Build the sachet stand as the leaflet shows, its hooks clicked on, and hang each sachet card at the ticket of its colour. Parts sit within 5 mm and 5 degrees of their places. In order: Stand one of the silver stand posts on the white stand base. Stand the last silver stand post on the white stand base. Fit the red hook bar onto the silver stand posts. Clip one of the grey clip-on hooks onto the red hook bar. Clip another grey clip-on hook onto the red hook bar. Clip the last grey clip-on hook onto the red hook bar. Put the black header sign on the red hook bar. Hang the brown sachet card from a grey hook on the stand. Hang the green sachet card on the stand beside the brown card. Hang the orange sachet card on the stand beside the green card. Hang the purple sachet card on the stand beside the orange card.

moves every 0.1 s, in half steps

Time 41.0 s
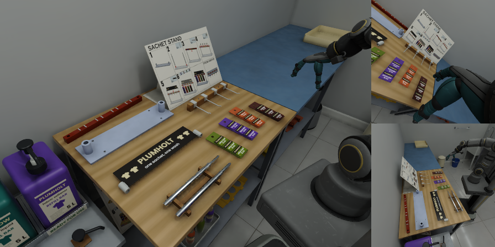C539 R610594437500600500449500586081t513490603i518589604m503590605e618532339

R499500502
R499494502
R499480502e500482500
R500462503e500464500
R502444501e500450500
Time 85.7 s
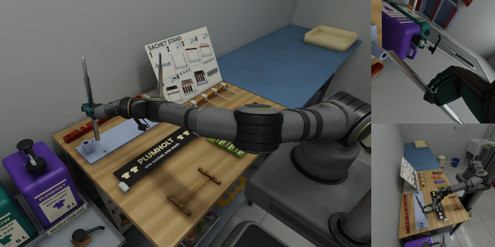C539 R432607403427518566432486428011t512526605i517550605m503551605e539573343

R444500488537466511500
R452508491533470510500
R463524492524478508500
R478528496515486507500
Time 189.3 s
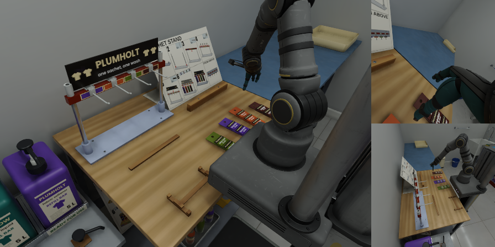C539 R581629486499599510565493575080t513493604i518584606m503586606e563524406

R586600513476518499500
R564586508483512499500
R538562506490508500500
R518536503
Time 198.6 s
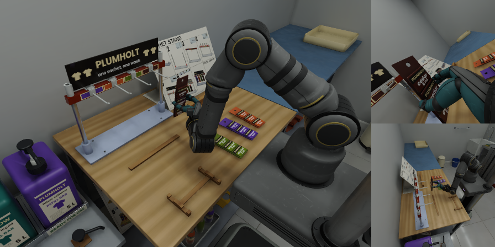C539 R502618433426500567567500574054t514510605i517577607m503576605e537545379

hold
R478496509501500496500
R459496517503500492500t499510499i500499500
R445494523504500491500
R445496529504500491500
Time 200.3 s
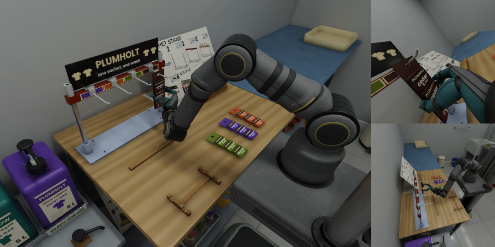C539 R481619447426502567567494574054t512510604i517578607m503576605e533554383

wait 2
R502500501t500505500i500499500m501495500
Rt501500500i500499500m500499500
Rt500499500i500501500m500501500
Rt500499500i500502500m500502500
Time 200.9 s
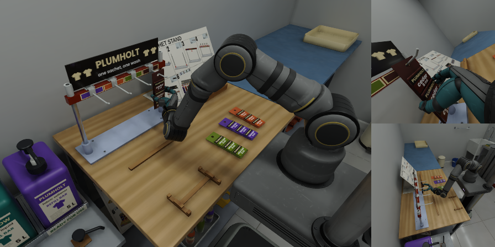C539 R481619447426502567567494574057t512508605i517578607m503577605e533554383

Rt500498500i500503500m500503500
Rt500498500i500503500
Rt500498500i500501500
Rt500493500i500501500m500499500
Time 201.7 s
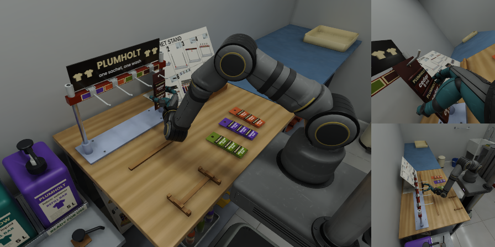C539 R482619446426502567567494574066t512501605i517580606m503579605e533554383

R523498480
R518498486
hold
hold
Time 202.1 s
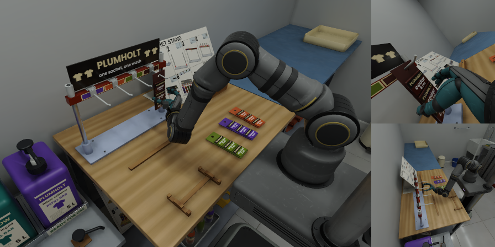C539 R484619444426502567567494574065t512501605i517579605m503579605e534552382

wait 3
R502500501
hold
hold
R521500486t501494500i500505500m501506500
R537496471497500498500t501492500m501508500
R551488463488500489500i500506500
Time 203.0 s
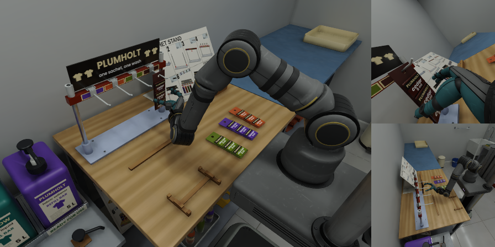C539 R488619441426504567567494574077t513494605i517583605m504585605e534551381

R552480464480502477500m500503500
R549476472473502469500t500499500
R545474477468502466500
R545474481467502465500
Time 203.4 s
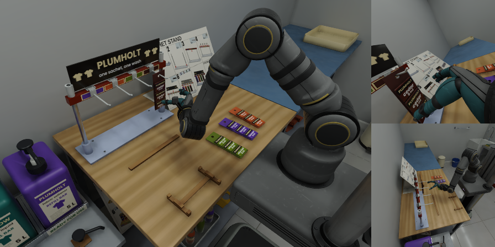C539 R495616437428522566566494575081t513492604i517586605m504586605e542539379

R545478481467502465500
R547486481467500465500
R551494479465500463500
R557502478465500463500
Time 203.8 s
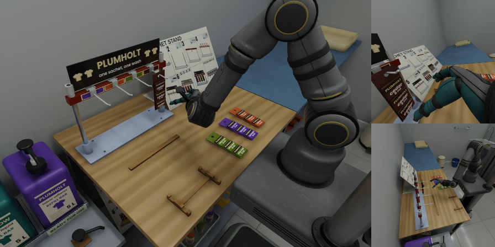C539 R502615433435547560566495575081t513492604i517586605m504586605e553528376

R561510476465500463500
R565522474467500465500
R568530474467500465500
R571536473468500463500
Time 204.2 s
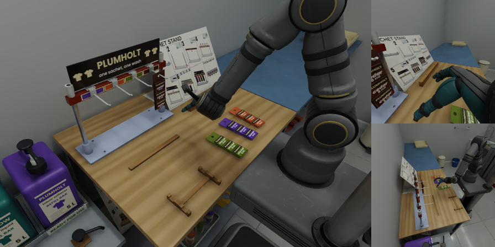C539 R514619428449572547565496576081t513492604i517586605m504586605e562522374

R572540475466500462500
R575542474465500463500
R574542476465500463500
R574542476465500463500
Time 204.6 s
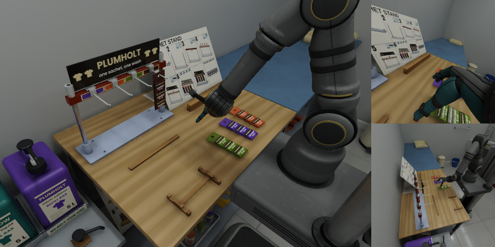C539 R527626423465588532564497577081t513492604i517586605m504586605e567520373

R574544476465500463500
R575546477465500463500
R574546479467500465500
R574546479467500465500
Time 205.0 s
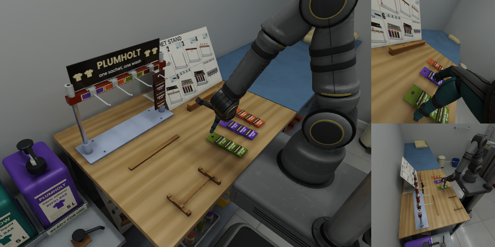C539 R539634419484598515563499577081t513492604i517586605m504586605e568520375

R570546480468500466500
R556548482475500471500
R538546489483498479500
R522534494488500489500
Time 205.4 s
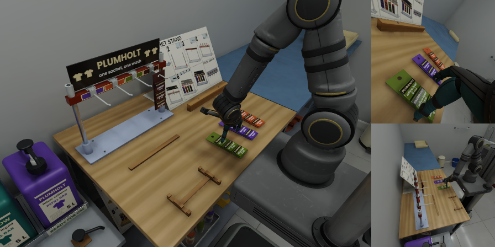C539 R548641416499600502563500578081t513492604i517586605m504586605e564523379

hold
hold
hold
hold
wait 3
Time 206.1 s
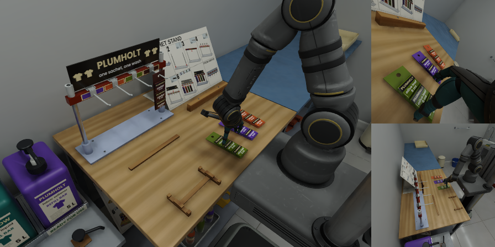C539 R549643415500600500563500577081t513492604i517586605m504586605e563524381

R500526503t500504500i500495500m500495500
R500552503
R500572503i500495500m500495500
R500572503i500496500m500495500
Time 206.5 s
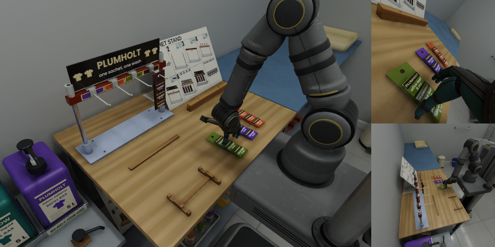C539 R549649416500600500563500577073t513495604i517581605m504582605e557528384

R502552501t500502500i500495500m500495500
Ri500495500m500495500
Rt500501499i500496500m500495500
Rt500504500i500495500m500495500
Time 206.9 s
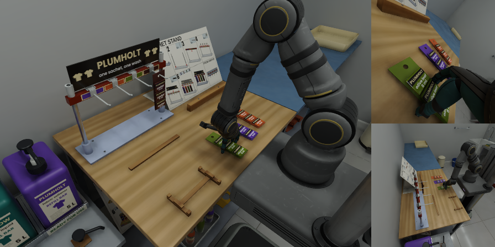C539 R550655416500600500563500577066t513498604i517575605m504577605e552533387

Rt500506500i500495500
Ri500495500m500495500
Rt500505500i500495500m500495500
Rt500505500i500495500m500495500
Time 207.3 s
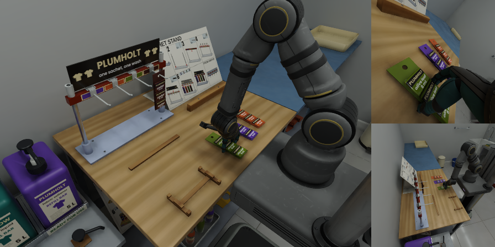C539 R550655416500600500563500577057t513503604i517572605m504574605e552533387

Rt500502500i501500500m500495500
Rt499500500m500495500
Rt500505500i500497500m500499500
Rt500510500i500493500m500498500
Rt501515500i500491500m500497500
Rt500513500i500491500m500496500
Rt500513500i500490500m500495500
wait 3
R493480502502500501500
R483458502504500505500
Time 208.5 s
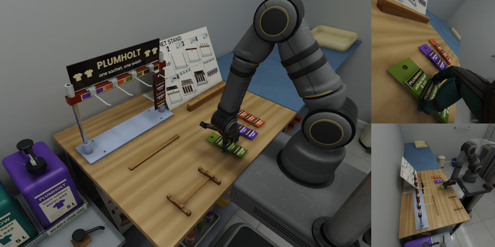C539 R549655416500600500563500577054t513505605i518571606m504572605e552532386

R453440502513500515500
R426436501521500526500
R402436503527500533500t502513499
R392438503531500536500
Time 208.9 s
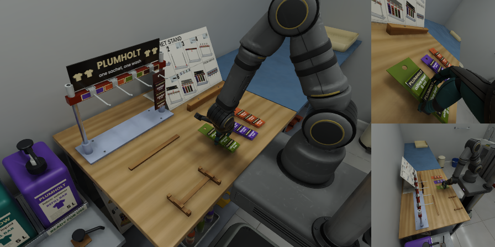C539 R539645417489599510563500577054t513505605i518571606m504572605e557527381

R390440502532502537500
R394442500532502537500
R401444498531502539500
R410448497531500539500
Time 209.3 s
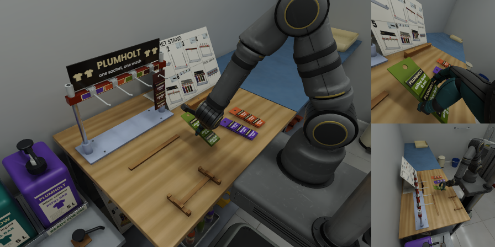C539 R521636417470591527564499577054t514505605i518571606m504572605e557525376

R418452495531500539500
R425456493532500537500
R432460491532500537500
R439464491534502538500
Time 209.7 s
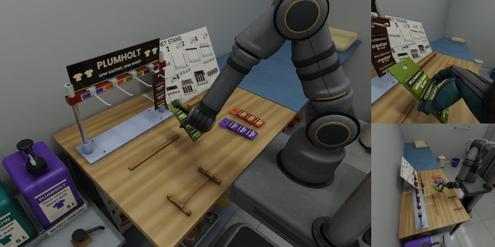C539 R508628417452577542565499576054t514505605i518571606m504572605e554526372

R446468492533502540500
R452470491533500540500
R458474493531500539500
R462478494532500537500
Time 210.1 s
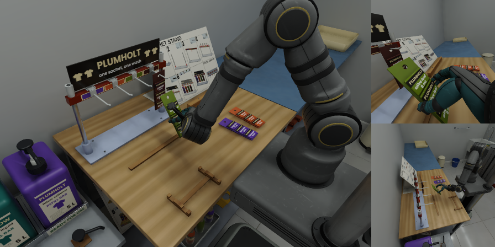C539 R499622415438557554565499576054t514505605i518571606m504572605e549530370

R470482497532502537500e456536479
R473486499532500537500
R479490501531500539500t500513499i499491499
R483492502533500540500
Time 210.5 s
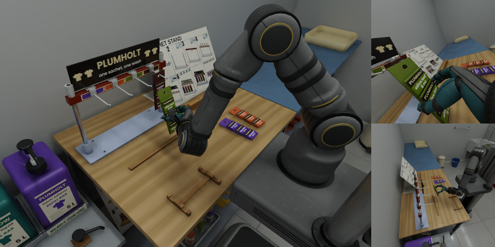C539 R494619415429533563566499575054t514505605i518571606m504572605e542535367

R485494503531500539500
R485496506531500536500
R480498513525500529500
R478498519519502522500
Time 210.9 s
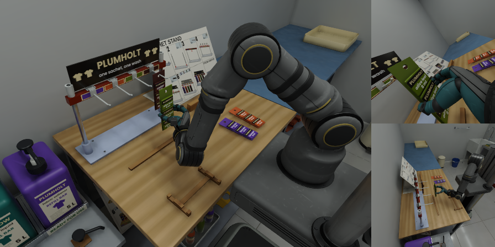C539 R491618416425507566566500575054t513505604i517571605m504571605e535544365

R482498517
hold
hold
hold
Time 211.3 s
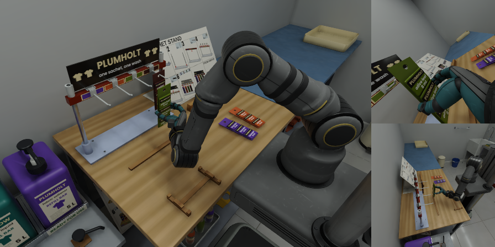C539 R489617418426500567567500574054t513505604i517571605m504571605e533547365

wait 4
R482500511
R461502521501500498500
R450502530
R450502532
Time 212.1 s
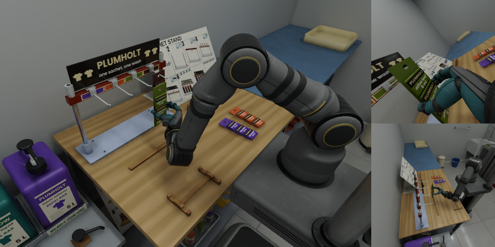C539 R484618420426500567567499574054t513505604i517571605m504571605e532549366

R457504530
R465504529
R471506525
R472506527
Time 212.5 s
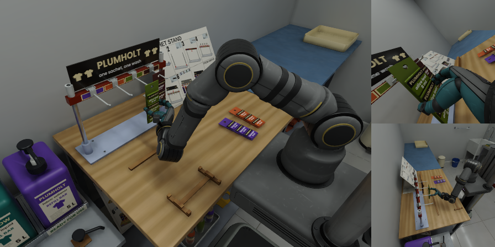C539 R478618425426500567567499574054t513505604i517571605m504571605e530552368

R470506530
R466504535
R462502537
R463500535
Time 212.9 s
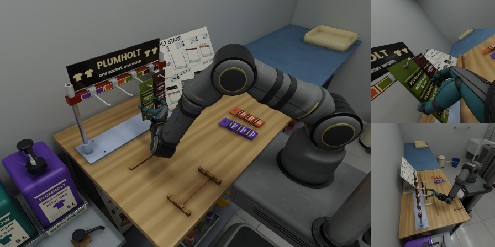C539 R472619430426500567567499574054t513505604i517571605m504571605e529556370

R475500526
hold
hold
hold
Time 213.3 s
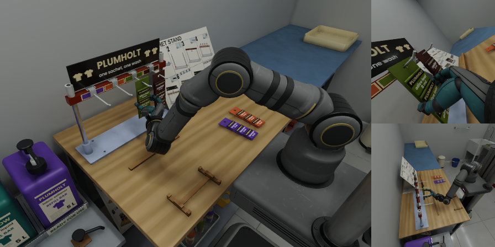C539 R469619433426500567567499574054t513505604i517571605m504571605e528558371

hold
Rt500507500i500496500m500498500
Rt499500500i500499500m500499500
Rt500499500i500501500m500501500
Rt500499500i500502500m500502500
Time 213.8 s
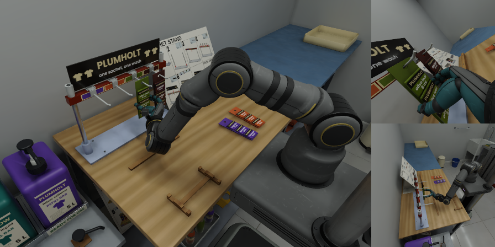C539 R469619433426500567567499574057t512503604i517572605m503573605e528558371

Rt501499500i500503500m500503500
Rt501498500i500503500m500503500
Rt500496500i500505500m500505500
Rt500497500
hold
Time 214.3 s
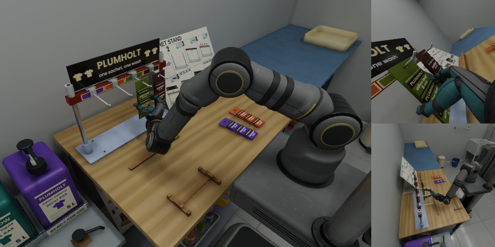C539 R469619433426500567567499574065t513500604i517577605m503577605e528558371

hold
Ri501501500
R503498500
R509498494
R521498483
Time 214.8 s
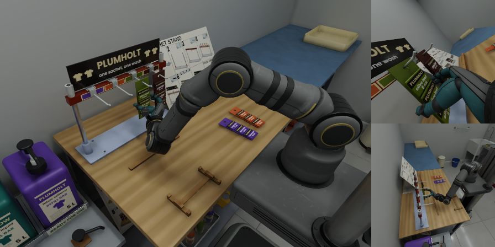C539 R469619433426500567567499574066t513500604i518579605m503578605e529557371

R523500480
hold
R509500494
hold
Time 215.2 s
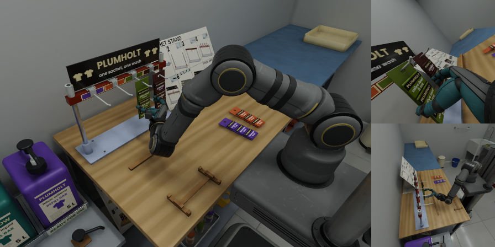C539 R472619430426500567567499574067t513499604i518579605m503578605e529556370

hold
hold
R522498484500500497500t500495500i500505500m500506500
R541496469496500495500t500493500i500507500m500508500
R553486463488500486500
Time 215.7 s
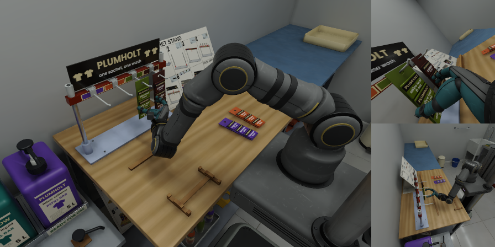C539 R475619428426502567567499574076t513495604i518583605m503583605e530554369

R554476468477502477500
R548468476469502469500
R545464484464502465500
R546466490463502462500
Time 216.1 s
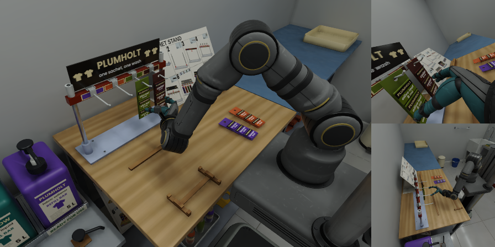C539 R483616423428522566567500574081t513492604i518586605m503586605e538541369

R548468494463502462500
R554476501465502463500
R564482511465502463500
R579492522463502462500
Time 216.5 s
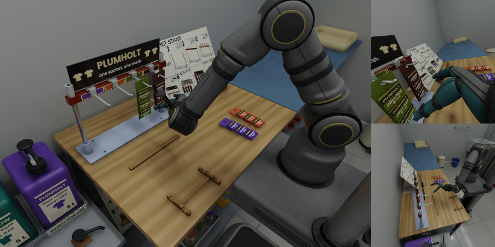C539 R492612422436548560568500573081t513492604i518586605m503586605e550529370

R590502533463502462500
R604512544463502462500
R614522554465502463500
R621530562465502466500
